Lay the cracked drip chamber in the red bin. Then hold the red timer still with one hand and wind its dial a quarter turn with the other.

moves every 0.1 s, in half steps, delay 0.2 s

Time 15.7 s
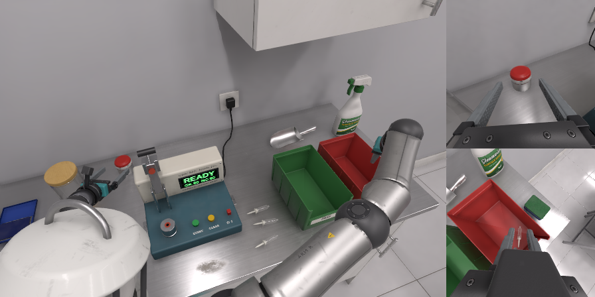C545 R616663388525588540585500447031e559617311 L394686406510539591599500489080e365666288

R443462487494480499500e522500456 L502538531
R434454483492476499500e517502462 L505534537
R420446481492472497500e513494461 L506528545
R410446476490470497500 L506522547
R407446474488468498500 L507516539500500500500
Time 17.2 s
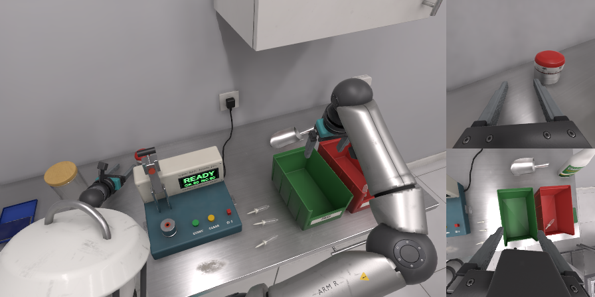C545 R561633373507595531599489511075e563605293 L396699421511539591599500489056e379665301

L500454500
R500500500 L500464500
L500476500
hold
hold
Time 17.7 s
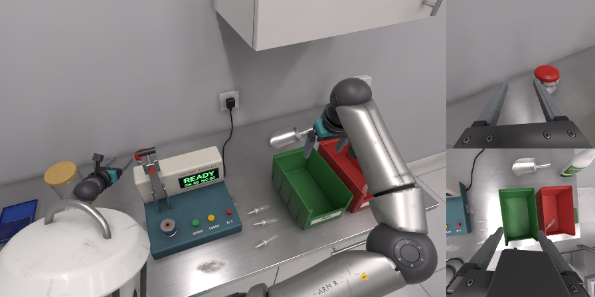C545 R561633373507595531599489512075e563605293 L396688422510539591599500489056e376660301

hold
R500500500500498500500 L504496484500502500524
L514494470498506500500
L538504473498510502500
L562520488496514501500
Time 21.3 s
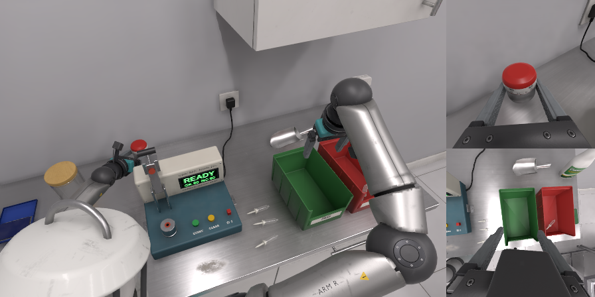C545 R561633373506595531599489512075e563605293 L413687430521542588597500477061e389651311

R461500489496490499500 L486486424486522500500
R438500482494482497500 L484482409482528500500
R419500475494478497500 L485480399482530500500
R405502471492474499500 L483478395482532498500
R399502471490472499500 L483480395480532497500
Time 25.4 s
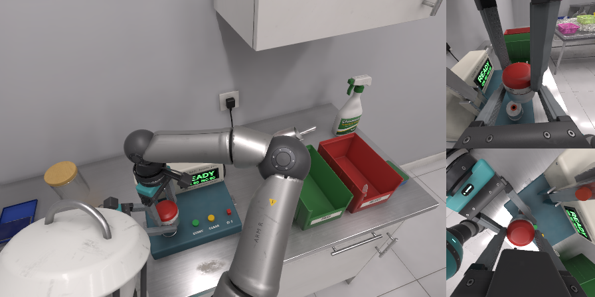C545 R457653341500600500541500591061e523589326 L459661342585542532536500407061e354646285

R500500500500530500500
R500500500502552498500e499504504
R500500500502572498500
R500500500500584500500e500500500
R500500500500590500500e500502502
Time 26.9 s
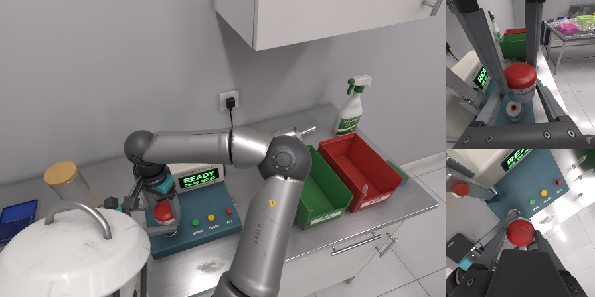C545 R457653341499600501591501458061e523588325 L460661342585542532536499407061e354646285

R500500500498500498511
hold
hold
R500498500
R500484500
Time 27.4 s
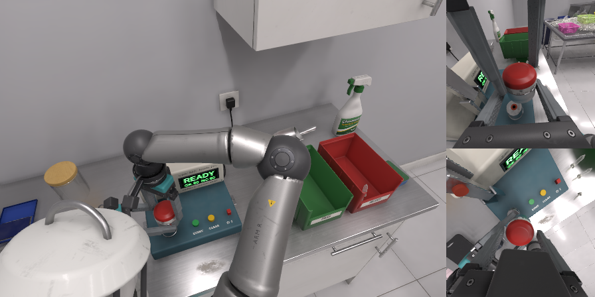C545 R457653341500600500591500458071e522588325 L459662342585543532536500407061e354646285

R500464500500500500508
R508440501
R522424501e516488482 L496500499
R554434505e541502481 L482502502496496499500
R582452509e562514476 L461506507492494497500
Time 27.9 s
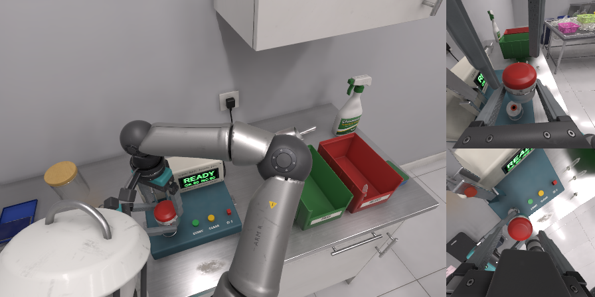C545 R457647341500600500591500458079e523586323 L460661342585543532535500407061e354646285

R588468509 L438510510490490497500
R578476508 L419512516488486498500
R558482506 L408516526484484500500
R540490505 L402520538484482502500
R520496503 L404522552485478504500
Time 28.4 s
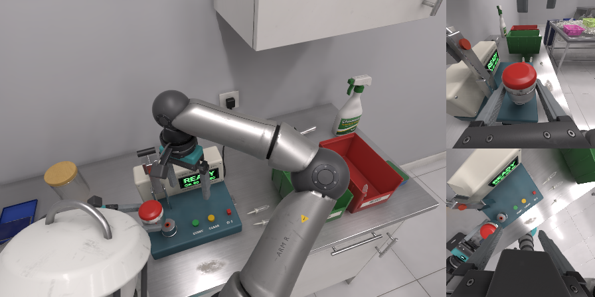C545 R475633344500600500591500458080e537589317 L449663343583543535541494409061e349647276

L413524563485478506500
R500500500 L424524575487478508500
L431526584490476513500
L438528591492474513500
L447528594494472511500
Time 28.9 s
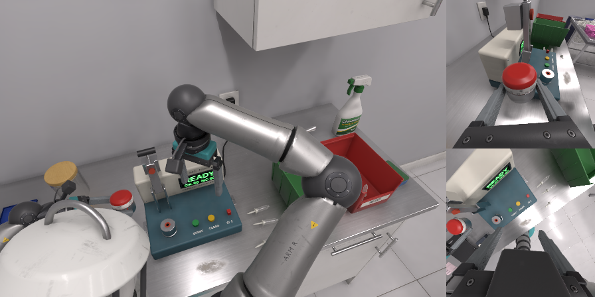C545 R482631344500600500591500458080e540590315 L423669356574551543558483420061e348646273

L457526597499468510500
L465524600505464511500e528490546
L478522594509464507500e529494542
L487520587513464506500e529498538
L494520580516464504500
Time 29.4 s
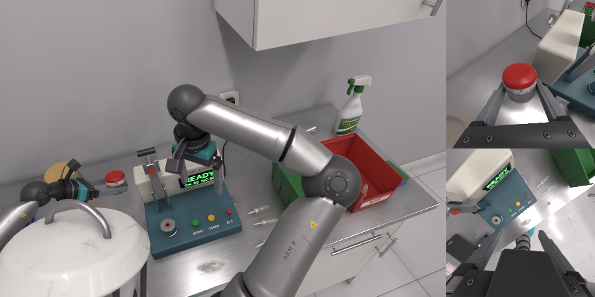C545 R482631344500600500591500458080e540590315 L407678385553561559580487442061e354645286

L500514577518464502500
L502514577518466502500
L502514575518466502500
L502514575518466500500
L503514571518468500500
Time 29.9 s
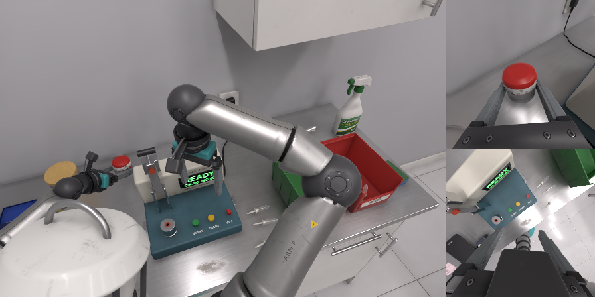C545 R482631344500600500591500458080e540590315 L404684407527554580595496470061e364647297

L502528559514472502500
L503542541512480502500
L503544521508490501500
L503538504
L504530501
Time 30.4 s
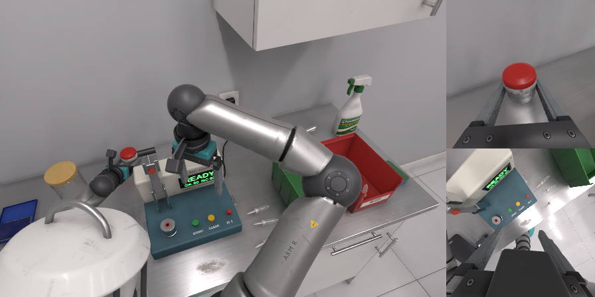C545 R482631344500600500591500458080e540590315 L404692424503543590600500497061e382658306

L502522500500500500516
L502510500
hold
hold
L501500496
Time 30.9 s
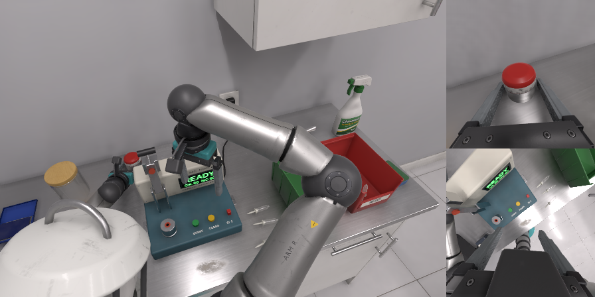C545 R482631344500600500591500458080e540590315 L404699425502542591600500498075e387662307

L500492486
L497482473
L496472455
L493462443e436498463
L484450439e432486461
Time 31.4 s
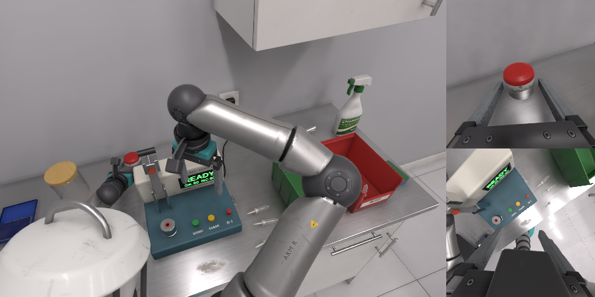C545 R482631344500600500591500458080e540590315 L404697422502542591600500498077e382662304

L473442442e434476461
L468440451
L470450464
L477462477
L484474484
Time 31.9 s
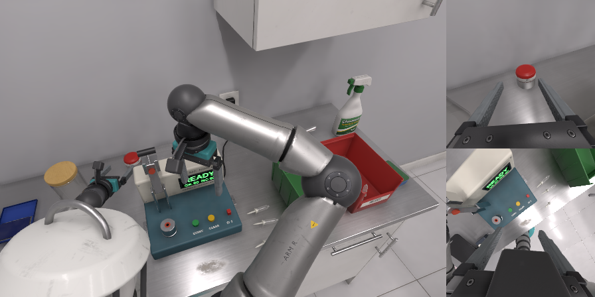C545 R482631344500600500591500458080e540590315 L399683406501542591600500498077e365659293

L491488491
L498496498
hold
hold
hold
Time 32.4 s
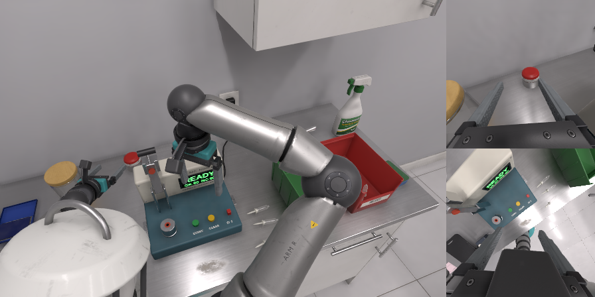C545 R482631344500600500591500458080e540590315 L395677402502543590600500498077e361656290

hold
hold
hold
hold
hold
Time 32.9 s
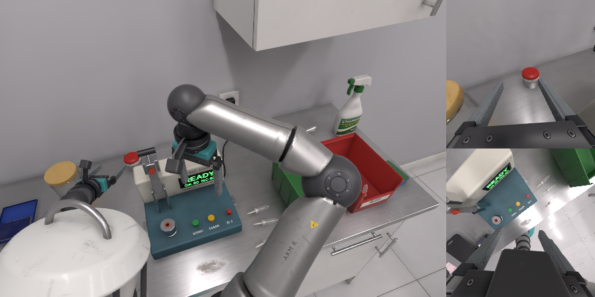C545 R482631344500600500591500458080e540590315 L395677402502543590600500498077e361656290

hold
hold
hold
hold
hold
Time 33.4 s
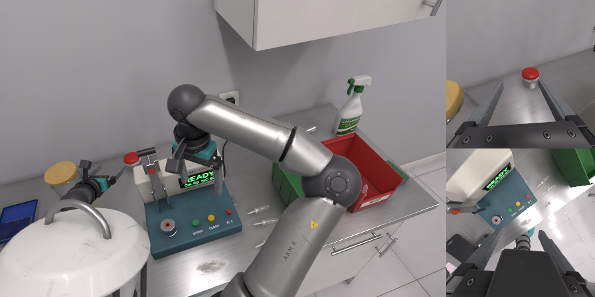C545 R482631344500600500591500458080e540590315 L395677402502543590600500498077e361656290

done
